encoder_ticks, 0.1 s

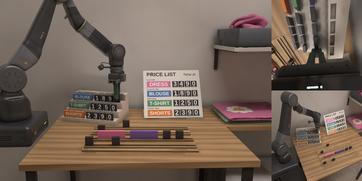R joints -29 39 91 0 50 -133, 509 171 918, 0 0 -100, 31 95 0, 11. Torso joints 465. Base. Camera 572 -1167 1225, 2 98 -20, 100 -3 -1
1722,2489,3085,2047,2617,534,11,465,0,0,2048

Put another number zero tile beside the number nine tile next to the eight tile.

1722,2496,3088,2047,2608,535,0,465,0,0,2048
